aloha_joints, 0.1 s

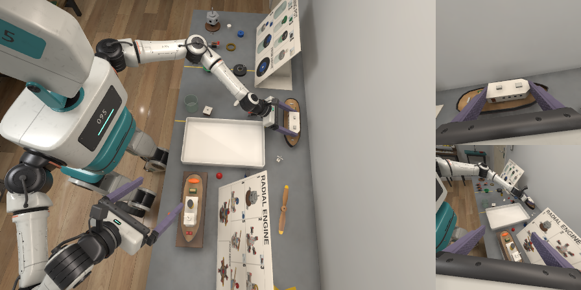R joints 68 59 -26 112 -64 90 -19, 410 -167 348, 20 73 -65, 97 -24 2, 128. L joints 78 39 -100 64 -155 36 81, 775 362 48, 83 18 -52, 21 -98 -1, 107. Torso joints 300. Base. Camera 602 -244 1004, -12 38 -92, 95 31 1
[1.355, 0.676, -1.746, 1.110, -2.703, 0.626, 1.409, 0.84, 1.195, 1.028, -0.452, 1.963, -1.117, 1.562, -0.324, 1.00, 0.300, 0.000, 0.000, 0.000]

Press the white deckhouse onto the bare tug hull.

[1.347, 0.673, -1.747, 1.104, -2.715, 0.622, 1.422, 0.76, 1.198, 1.026, -0.452, 1.961, -1.116, 1.564, -0.322, 1.00, 0.299, 0.000, 0.000, 0.000]
